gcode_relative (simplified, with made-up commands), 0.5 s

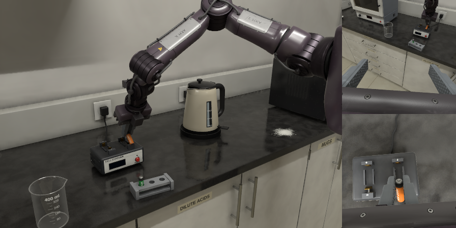R 464 -610 127, 0 -50 -87, -100 0 0, 14. L 392 80 353, 41 -81 -41, -90 -43 -5, 110. Camera 888 267 538, -53 -77 -34, -82 57 0

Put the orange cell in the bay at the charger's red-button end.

T1 G91 G1 X-0.7 Y-28.9 Z-22.0 A0.0 B0.0 C0.0 S9.8
T2 G91 G1 X0.1 Y-0.5 Z0.0
